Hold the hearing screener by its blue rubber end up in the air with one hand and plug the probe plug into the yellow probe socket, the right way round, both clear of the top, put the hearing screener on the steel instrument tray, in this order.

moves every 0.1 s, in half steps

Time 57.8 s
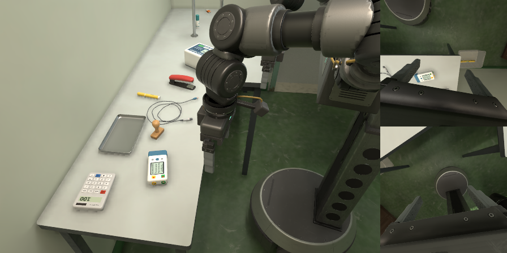C542 R570637467500600500537500593110e571545524 L516619359500600500463500407110e569533330

hold
B503500503
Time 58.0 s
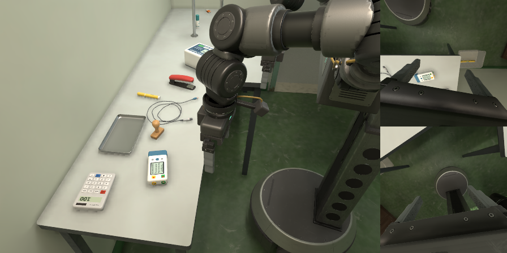C542 R570637467500600500537500593110e571545524 L516619359500600500463500407110e569533330

B512500511
B525501523
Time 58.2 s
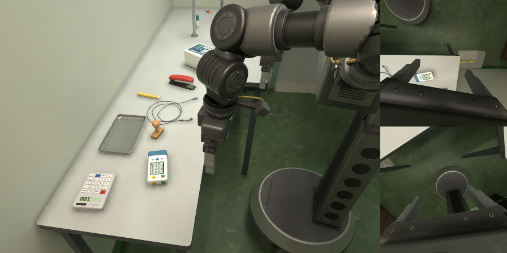C542 R568637466500600500535500594110e568545524 L516619357500600500465500406110e569533330

L494502501 B537501535
L492504499 B548502545
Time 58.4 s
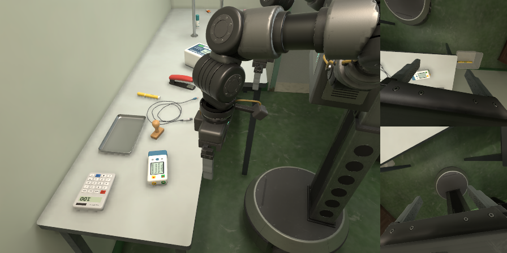C542 R562637465500600500531500595110e558545523 L515619354500600500469500405110e568533328

B557503552
R498500498 L500502498 B564503559
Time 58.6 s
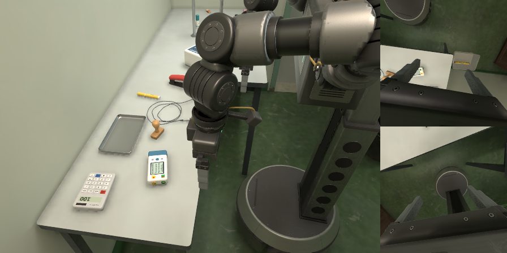C542 R547637462500600500522500598110e542545520 L510619346500600500478500402110e567533326

B567504561
B568504564
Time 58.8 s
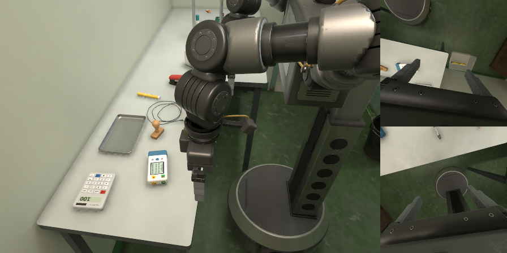C542 R536637458500600500516500599110e524545515 L507619341500600500484500401110e565533324

B567504563
B562503557
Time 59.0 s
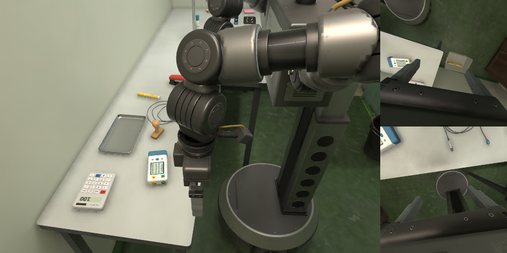C542 R523637453500600500506500600110e506545508 L505620333500600500494500400110e564533322

B556503552
B549502545
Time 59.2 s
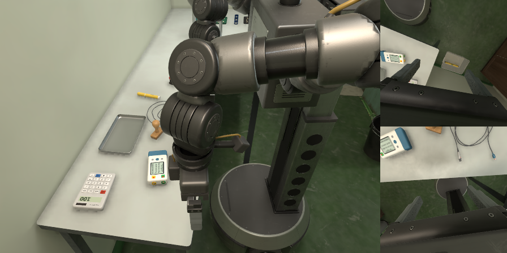C542 R509637445500600500497500600110e490545500 L503620325500600500503500400110e563533320

B538502534
L502498502 B525501523
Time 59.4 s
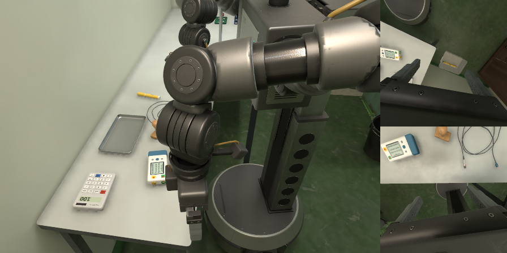C542 R503637441500600500492500600110e480545495 L502620320500600500508500400110e563533318

B512501511
R507498505 L504496504
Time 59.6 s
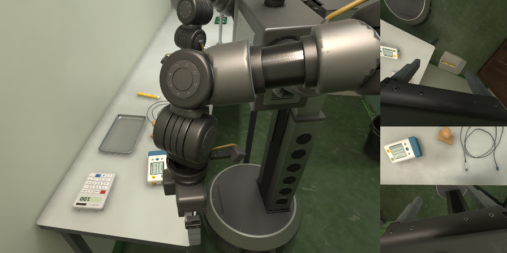C542 R501637440500600500491500600110e476545492 L501620319500600500509500400110e562533318

R507498505
hold
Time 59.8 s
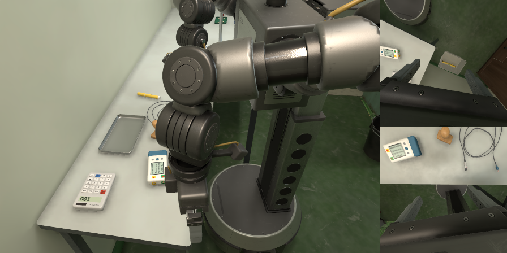C542 R502637441500600500491500600110e476545493 L502619320500600500509500400110e561533318

L498500500
hold
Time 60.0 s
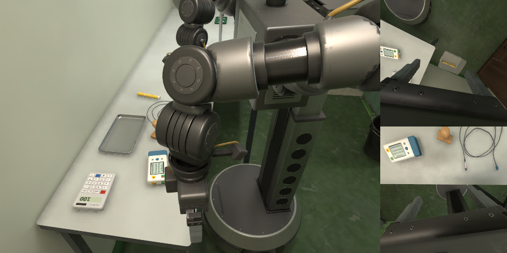C542 R502637441500600500491500600110e476545493 L501619320500600500509500400110e562533318

hold
hold
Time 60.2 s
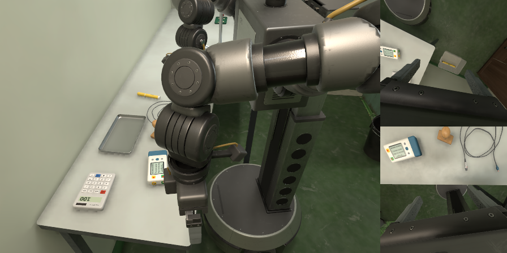C542 R502637441500600500491500600110e476546493 L501620320500600500509500400110e562533318

hold
hold
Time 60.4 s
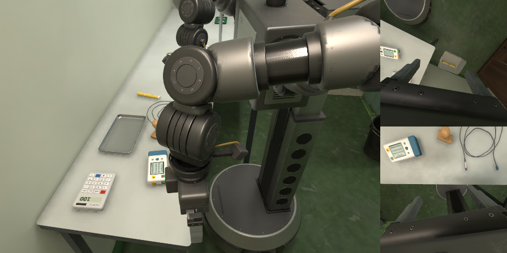C542 R502637441500600500491500600110e476546492 L502619320500600500509500400110e562533318

hold
R498502504500506502500 L504500500502500502500 B500500500
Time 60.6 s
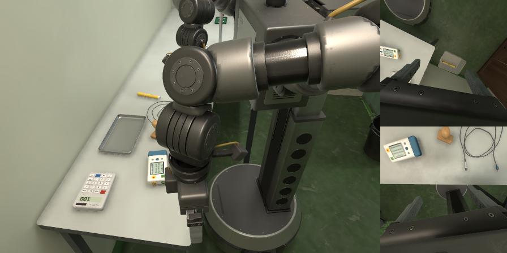C542 R502637441500600500491500600110e476546492 L502619320500600500509500400110e562533318

R497504510500516502500 L512498503505502508500
R496508521501532506500 L523498508509504513500
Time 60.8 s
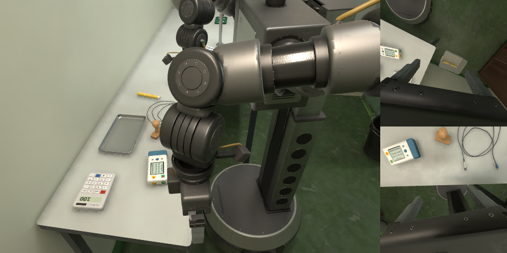C542 R501638442499600500497500600110e476546493 L503619320497600502508502400110e564534317

R493512529501548508460 L530500517514508521488
R492518541501564512460 L529510529519514526500
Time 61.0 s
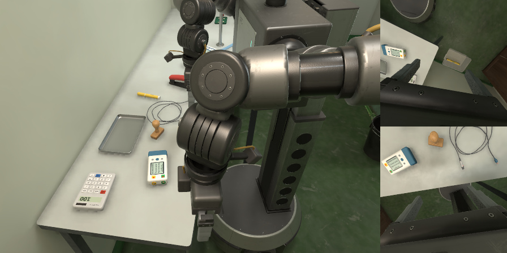C542 R501639445496600501514500599110e476546493 L506619322490599507505508400110e572538314

R489520549503576512460e505490506 L523522544523520532500
R489522553505584514500e510478501 L508536561527524533500
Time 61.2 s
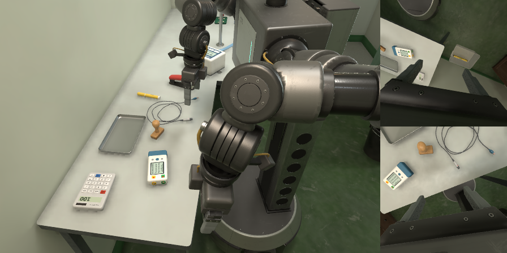C542 R500641449493600503539500592087e475546494 L508622326481597516497515401098e581547311

R487522556507586513460e510482497 L496546577532528535500
R490524557509586511460e502500496 L483556590534530535500
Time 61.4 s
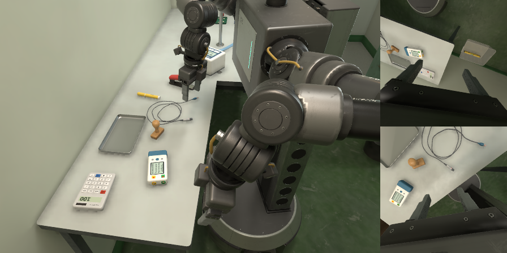C542 R499643455490599508563500578059e477544494 L507626333472592528486524404098e588556308

R488524558511586509468 L476562599535530533500
R490522559513586509500 L467572608535530527500
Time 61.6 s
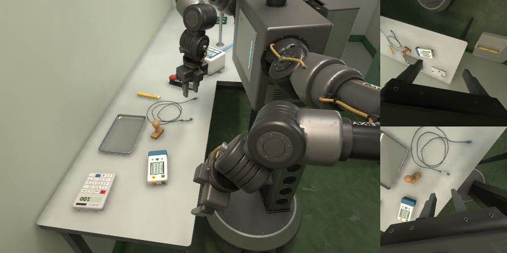C542 R498645460490598515582500557034e476545494 L505633343466585541473533409098e590563306

R490522557513586507500 L459578613530530519500
R492522557515586507500 L453582615523534510500
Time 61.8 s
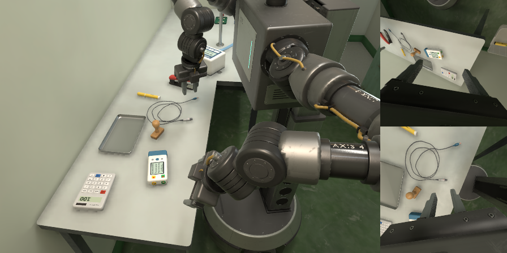C542 R497647464492598519592500539034e475547495 L502638351466580550465538414098e587569304

R494524557514586503500e488512521 L449580616514538501500
R496522557516586500500e491502527 L444574618506542495500
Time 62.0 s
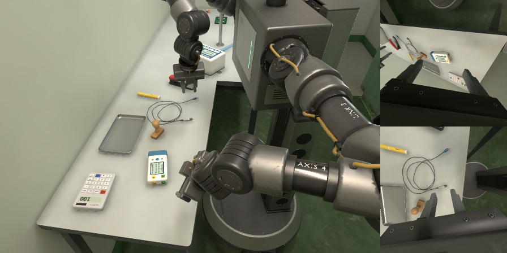C542 R496650471499596527600500505034e473549497 L496648364474576559452543423098e576580301

R495522555514586499500e484508540 L440566621497546492500
R497522555514584497500 L438550619485550491500
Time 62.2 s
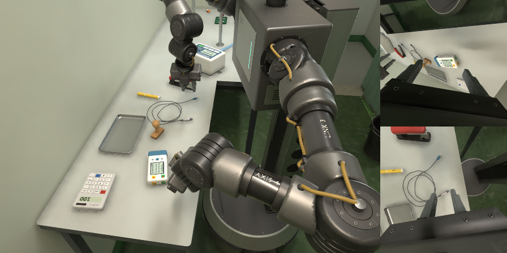C542 R496652476507595531597500477034e472549500 L491654375485577562442544431098e559595301

R497522555514584497500 L438540619477554490500e268596570
R497522555513586493500 L439530613465556489500e260532594
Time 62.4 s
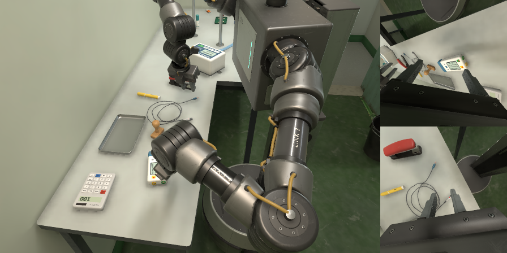C542 R496654480517593531588500452034e469552506 L485657386498582557432540439098e538607306

R497522553511586491500 L444526602455556490500e264466616
R499522550511586489500 L452524583445552491500e286416632
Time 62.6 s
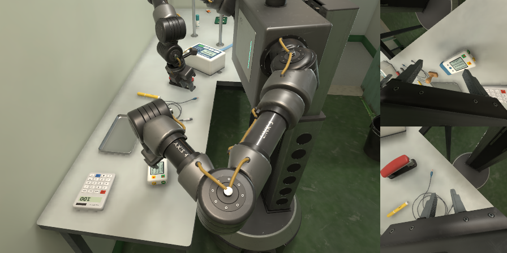C542 R496656485529592528571499429034e466556515 L479660395510589544423534447098e516606316

R501522548509584489500e478560619 L458526566439550492500e310386650
R500520544507580489500 L463528548435546494500e338380669
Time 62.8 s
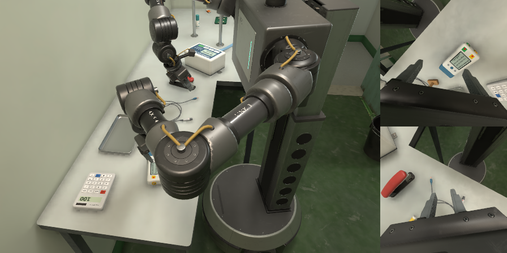C542 R496658490539590521549500413034e464561525 L476662401517596523415526454098e498596330

R500520538505570489500 L468532537433544497500e366390688
R499532528503554492500 L471534535434542501500e394406704
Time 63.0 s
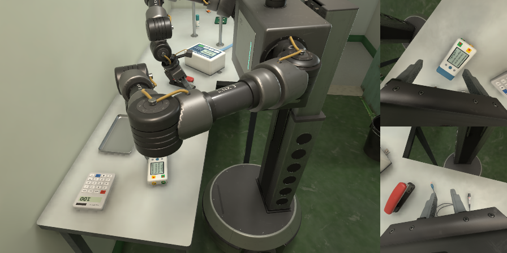C542 R495659493545588515533500405034e463567537 L473665404520598506411520459098e485585347

R500542518503540494500 L475530535438542502500e419422717
R499550510502522496500 L478526536442540506500e445438717
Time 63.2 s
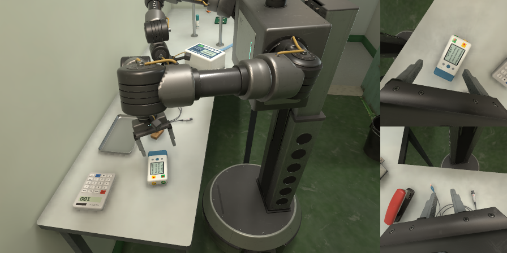C542 R495663495549587509519500402034e463571543 L470668407518597483406512469098e476577367

R498546504500510498500 L480522538450536507500e470460706
R500534500 L483516534461530508500e491470672
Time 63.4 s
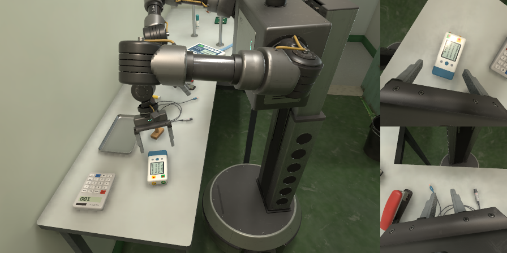C542 R495669495550586507514500401034e463575544 L468670412512591461402505481098e473573386

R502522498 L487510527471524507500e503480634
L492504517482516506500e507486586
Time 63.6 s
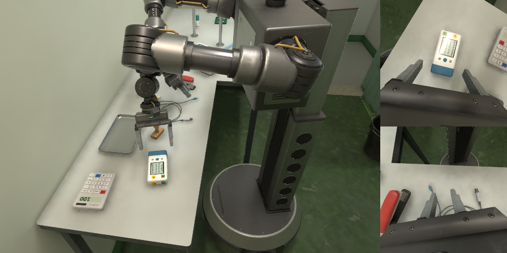C542 R495670495550586507514500401034e463577544 L467671413508588454401502487098e473571400

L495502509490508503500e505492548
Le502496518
